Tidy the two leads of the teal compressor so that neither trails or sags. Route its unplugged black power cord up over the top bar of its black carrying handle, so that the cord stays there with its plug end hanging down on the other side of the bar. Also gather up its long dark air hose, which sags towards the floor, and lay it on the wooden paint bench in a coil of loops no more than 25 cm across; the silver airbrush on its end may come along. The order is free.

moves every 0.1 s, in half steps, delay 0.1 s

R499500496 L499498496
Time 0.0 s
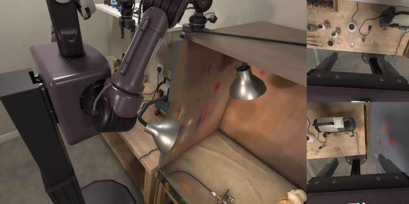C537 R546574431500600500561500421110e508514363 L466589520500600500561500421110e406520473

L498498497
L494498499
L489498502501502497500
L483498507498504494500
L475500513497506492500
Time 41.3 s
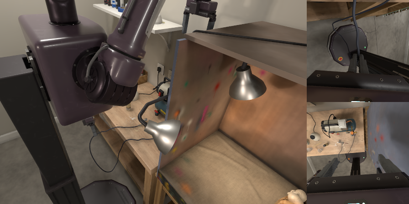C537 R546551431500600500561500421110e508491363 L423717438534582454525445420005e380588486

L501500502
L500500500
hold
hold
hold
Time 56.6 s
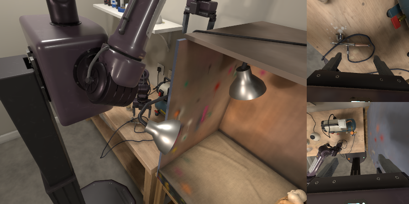C537 R546551431500600500561500421110e507491363 L494691462500600500600500491088e423609477

L486516507502462499503e470550446
L475526510500448500500e459562423
L473534514500446500500e462552427
L480544509501464502500e474534448
L491548504503484501500e487518470
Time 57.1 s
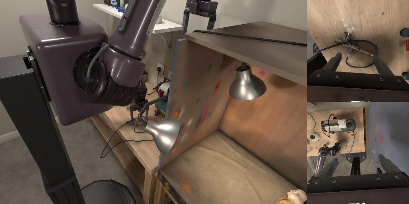C537 R546551431500600500561500421110e508491363 L489700465500600500595500530091e414622461

L498548501502496499500e493510483
L502544499e498506487
L499540498e500506486
L499532498502504499511e502504489
L501518497502520499500
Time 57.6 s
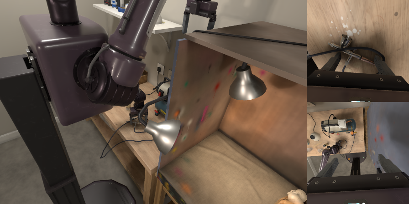C537 R546551431500600500561500421110e508491363 L489712465500600500595500531101e412624456

L504504495502542499500
L506498491500568500500
L511498488500588500500
L513498486500596500500
L513498486500598500500
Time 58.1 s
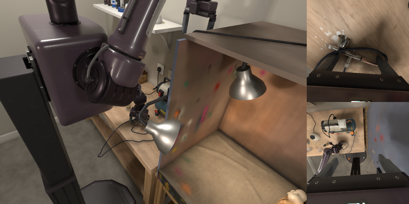C537 R546551431500600500561500421110e508491363 L491712463500600501597500474101e415621461

L506498491500598500500
L501498494500598500500e528474534
L501498497500598500500
L500498500501598502500
L499498498501598502500
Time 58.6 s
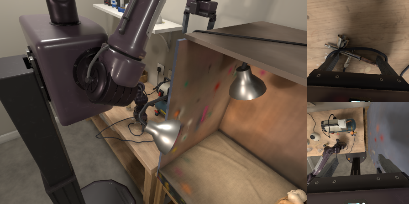C537 R546551431500600500561500421110e508491363 L492712462500600501537500407101e421615470

L499498498500596500500
L499498498500596500500
L501498497500598500500
L501498497501598502500
L499498498501598502500e531472517
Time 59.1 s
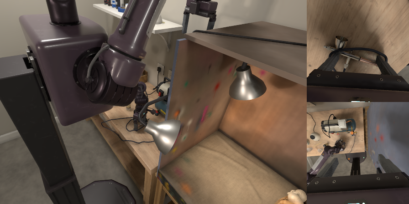C537 R546551431500600500561500421110e508491363 L492712462500600500447501415101e426609476

L499498498500598500500
L500498500500598500500
L499500498500598500500
L501498497500598500500
L501498497501598502500
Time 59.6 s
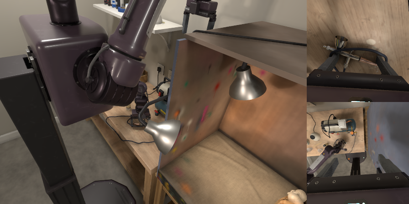C537 R546551431500600500561500421110e508491363 L492712462500600500400500501101e433600481

L501498497500598500500
L501498497500598500500
L499498498500596500500
L501498497500596500500e534472503
L499498498500598500500
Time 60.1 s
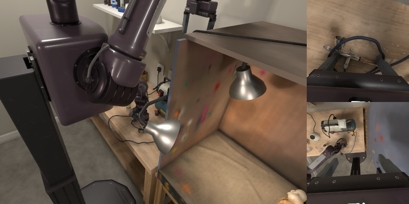C537 R546551431500600500561500421110e508491363 L492713462500600500434500575102e438595483

L501498497500598500500
L501498497502598499500
L501498497502598499500
L499498498501596502500e523484494
L499498498501596502500e511494495
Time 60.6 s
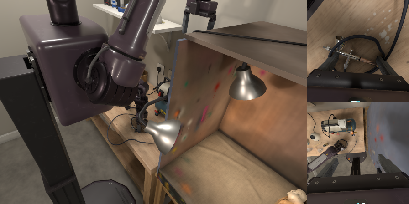C537 R546551431500600500561500421110e507491363 L493713462500600501522499598102e446588483

L497498499500598500500e499504498
L497498499500598500500e502500499
L497498499500598500500e508498497
L501498497500598500500
L501498497500598500500
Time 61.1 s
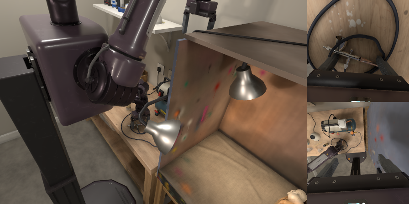C537 R546551431500600500561500421110e508491363 L492712462500600500591500541102e447586483

L501498497501596502500
L499498498501594502500
L498498497500576500500e538474481
L499498496500552500500e545468474
L501496497500528500500
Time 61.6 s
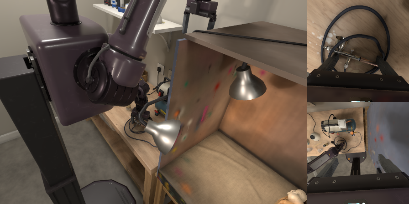C537 R546551431500600500561500421110e508491363 L492713461500600501591500458102e459577478

hold
hold
hold
hold
L497498499500492500490
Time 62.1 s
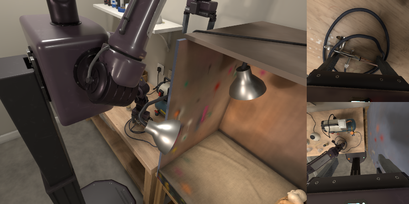C537 R546551431500600500561500421110e508491363 L493712462500600500589500454102e460576478

L497496499500482500490
L497492499500480500490
L499486498500482500493
L499468498500486500500
L499446498500490500500
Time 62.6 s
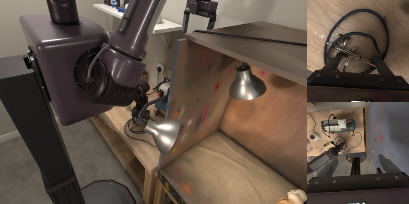C537 R547551431500600500561500421110e508491363 L492709462500600500595500469088e458575481

L499432498500490500500e476462531
L499428498500488500500
L500440500500474500500
L499458498500456500500
L498478497500430500500e465522519
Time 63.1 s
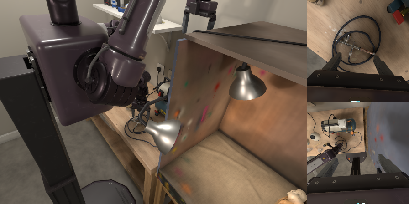C537 R546551431500600500561500421110e507491363 L492693462500600500599500486088e453566487

L499492498500410500500e458544517
L498500501500402500500e470538509
L499500498500400500500
L499498498500400500500
L499498498500400500500
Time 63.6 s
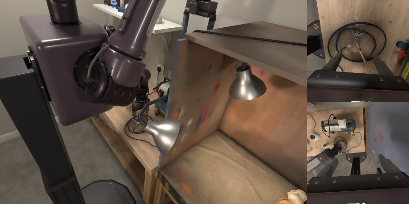C537 R546551431500600500561500421110e508491363 L492692462500600500574500567088e444573491

L499500498500400500500
L498500497502400499500
L498498497502400499500
L498498497500400500500
L499500498500400500500
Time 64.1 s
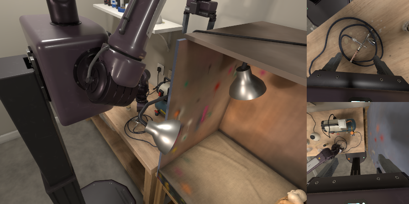C537 R546551431500600500561500421110e508491363 L492691462500600500488500599088e437581491

L501500497500400500500
L501498497500400500500e489520495
L499498498500400500500
L499498498500400500500
L497500499500400500500
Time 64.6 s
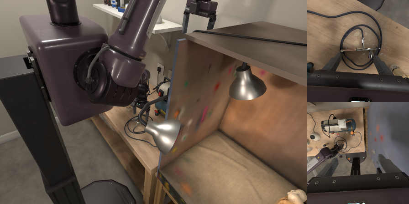C537 R546551431500600500561500421110e507491363 L492692462500600500412500547088e433588490

L499500498502400499500e494512495
L499498498502400499500
L502496496500400500500
L498500497500404500500
L499500498500422500500
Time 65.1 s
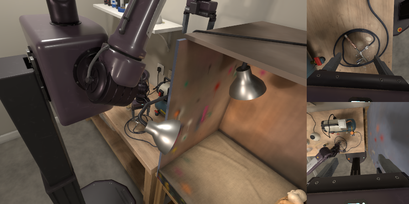C537 R546551431500600500561500421110e508491363 L492692462500600500415500447088e429594487

L499498498500444500500
L501498497500470500500
L499498496500490500500
L499498498
hold
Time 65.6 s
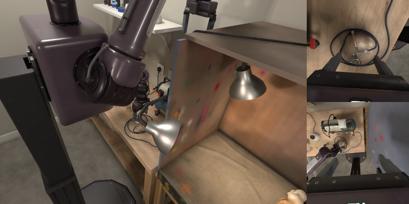C537 R546551431500600500561500421110e508491363 L492692462500600500432500426088e428596486

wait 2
L497504499500522500500
L496508501500544500500e509488506
L494512502500560500500e510484508
L495514503502572499497
L493516505502576499500
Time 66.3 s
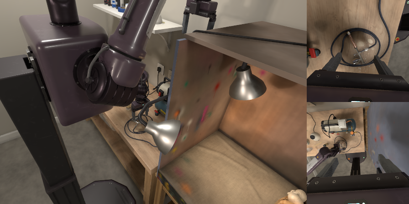C537 R546551431500600500561500421110e508491363 L492694463500600500411500455088e429593488

L493518505500572500500
L494530502500550500500
L497542499500526500500
L498550497
L499550498
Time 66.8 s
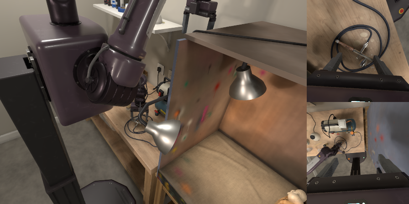C537 R546551431500600500561500421110e508491363 L490702464500600500400500500085e431594487

L499544498
L501534497501504497513
L498520497500520500500
L499504498500542500500
L504496495502566499500
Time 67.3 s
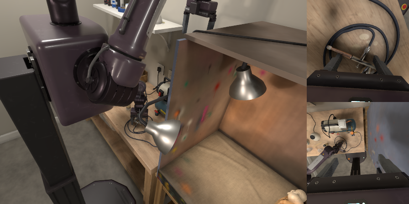C537 R546551431500600500561500421110e508491363 L490713464500600500401500512097e434597483

L506498491502586499500
L510498486500594500500e541474496
L514498481500596500500
L517498476500596500500
L518498473500596500500
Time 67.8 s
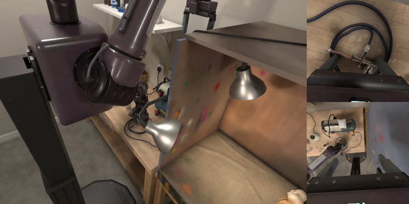C537 R546551431500600500561500421110e508491363 L493713461500600500442500582098e444591482

L520496472502596499500
L521498471502596499500
L521498471500596500500e541492474
L521498474500594500500e526502477
L515498475501594502500e520506479
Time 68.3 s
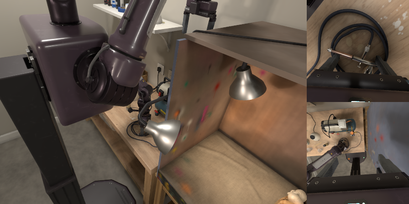C537 R547551431500600500561500421110e508491363 L499712453500600500530500595097e454588477

L514498478500596500500e518504480
L510498483500596500500e511504485
L506498488502592499500e509504489
L503498493502576499500e512498492
L499498498500554500500
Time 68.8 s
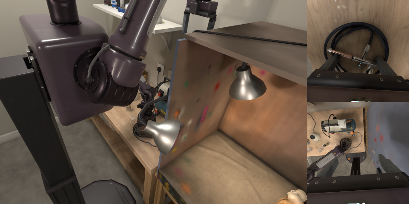C537 R547551431500600500561500421110e508491363 L503712449500600500593500538098e458588474

L498498501500528500500
L500498500500510500500
hold
hold
L496500498500518500500
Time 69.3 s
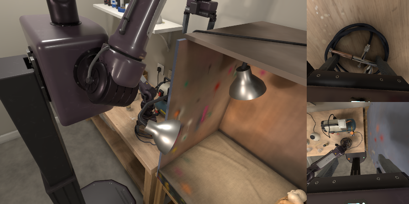C537 R547551431500600500561500421110e507491363 L503712449500600500598500519098e459587474

L496500498500540500500
L499500498500564500500
L502498499502578499500
L499498498502570499500
L497498499500552500500
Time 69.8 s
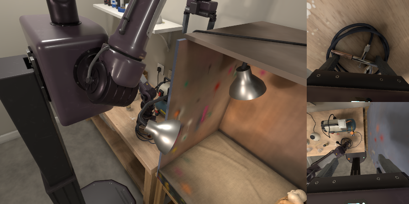C537 R547551431500600500561500421110e507491363 L503712449500600500595500469097e464582471

L497498499500528500500
L498498501500508500500
hold
hold
L499498498500486500490
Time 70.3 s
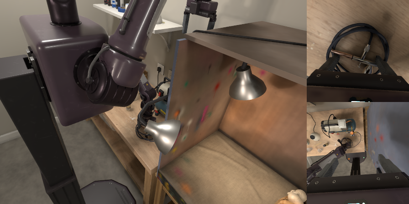C537 R547551431500600500561500421110e508491363 L503712449500600500588500452097e465581471

L499496498500472500490
L497492499500472500490
L498486497500478500500
L499470498502488499486
L499452498500496500500
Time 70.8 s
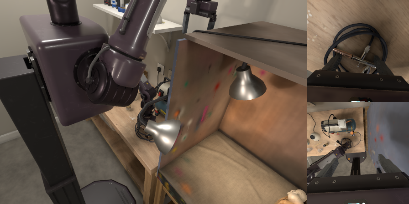C537 R547551431500600500561500421110e508491363 L503711449500600500595500470088e463582472

L499434498
L499422498500500500494
L499418498e498438521
L497416499501500502523
L499414498
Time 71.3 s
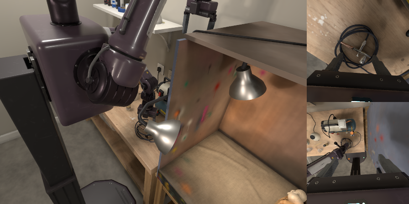C537 R547551431500600500561500421110e508491363 L503691449500600500596500472084e461565480

L499418498500500500519
L498434497
L497452499
L497474499
hold
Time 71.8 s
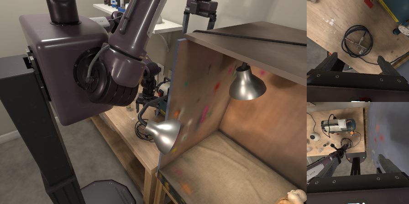C537 R546551431500600500561500421110e508491363 L503673449500600500596500472110e458554484

hold
hold
hold
hold
hold
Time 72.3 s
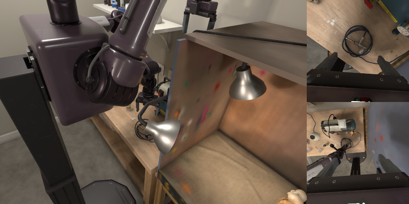C537 R547551431500600500561500421110e508491363 L503673449500600500596500472110e458554484

hold
hold
hold
hold
hold
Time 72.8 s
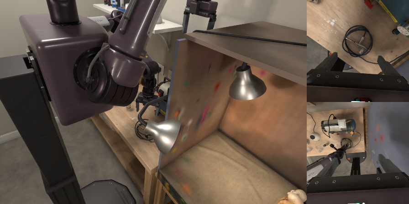C537 R546551431500600500561500421110e508491363 L503673449500600500596500472110e458554484

done
